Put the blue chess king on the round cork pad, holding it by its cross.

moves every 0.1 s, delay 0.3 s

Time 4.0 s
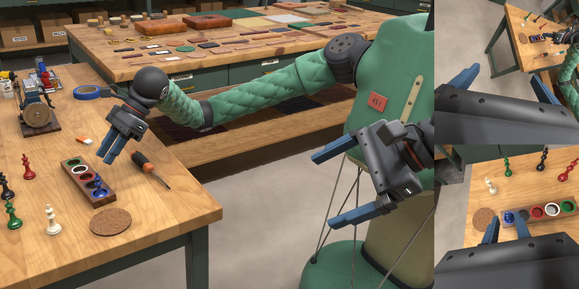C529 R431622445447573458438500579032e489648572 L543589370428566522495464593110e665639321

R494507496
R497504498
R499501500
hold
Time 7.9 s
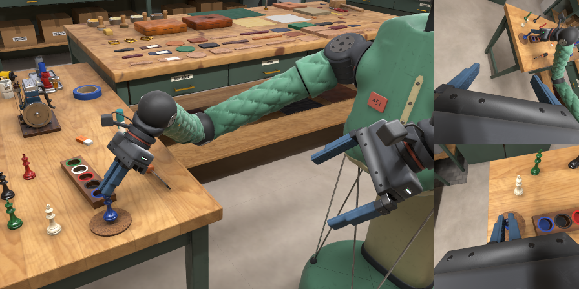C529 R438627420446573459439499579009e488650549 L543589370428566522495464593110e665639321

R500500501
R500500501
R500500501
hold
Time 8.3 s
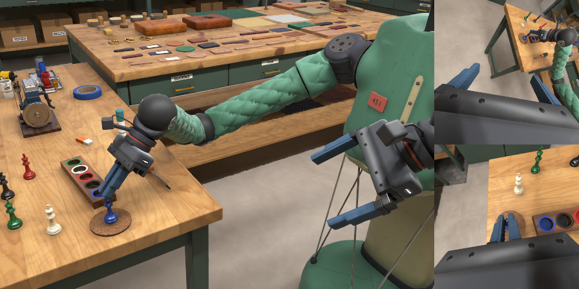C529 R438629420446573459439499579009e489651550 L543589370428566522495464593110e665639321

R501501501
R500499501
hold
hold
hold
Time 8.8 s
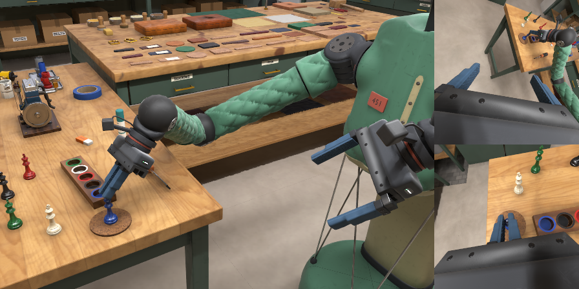C529 R438629420446573458439499579009e489651550 L543588370428566522495464593110e665639321

hold
hold
R501498502500500500523
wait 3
R502497502
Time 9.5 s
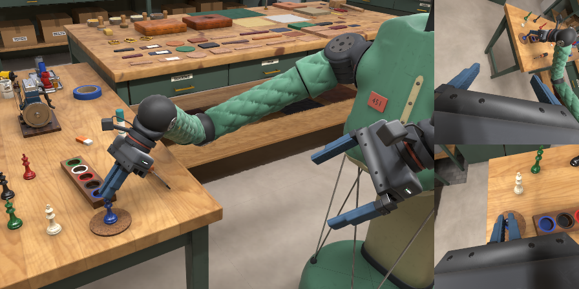C529 R438629420446573458439499579009e489651550 L543589370428566522495464593110e665639321

R504492504
R508485507
R513477510
R517471514
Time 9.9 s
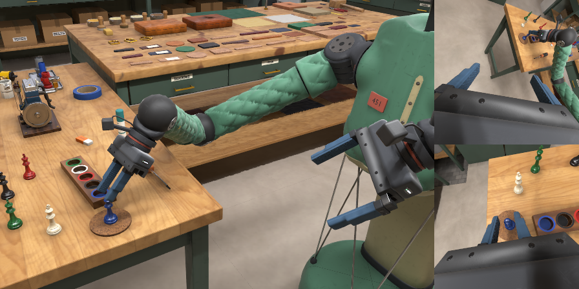C529 R439629420446573459439499579032e489651550 L543589370428566522495464593110e665639321

R521465517
R521465518e489477510
R520468516e488473513
R516473514e491479508
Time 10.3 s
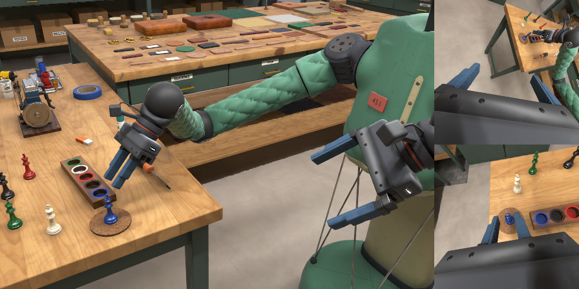C529 R443621424446573458439499579032e487648552 L543589370428566522495464593110e665639321

R512481510
R507488506
R504493503
hold
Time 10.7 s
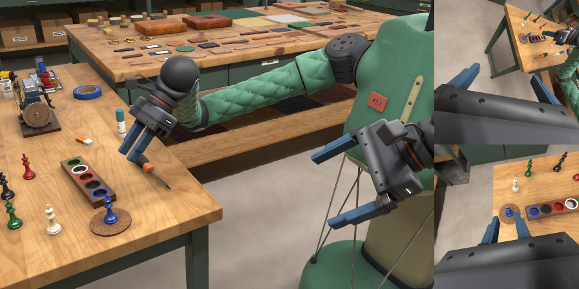C529 R451608430446573459439499579032e483639556 L543588370428566522495464593110e665639321

hold
hold
hold
R500499502
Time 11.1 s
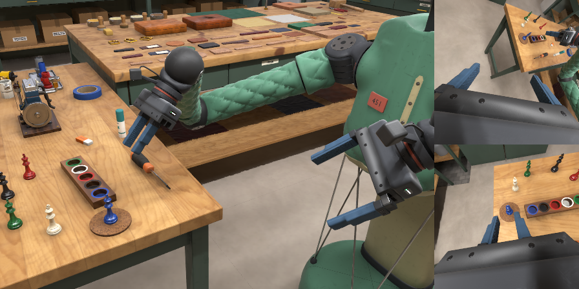C529 R453605431446573459439499579032e483638556 L543589370428566522495464593110e665639321

hold
hold
hold
hold
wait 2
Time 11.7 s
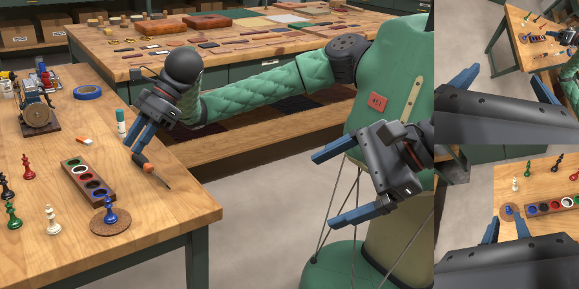C529 R453605432446573459438499579032e483638556 L543589370428566522495464593110e665639321

hold
hold
hold
hold
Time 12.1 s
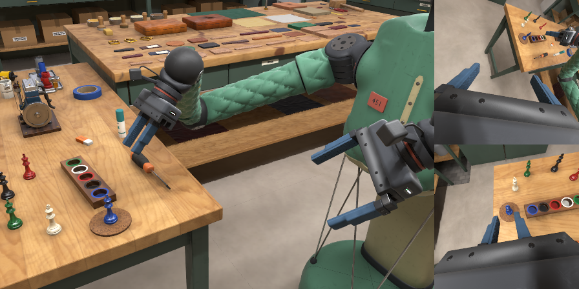C529 R453605432446573459438499579032e483638556 L543589370428566522495464593110e665639321

done
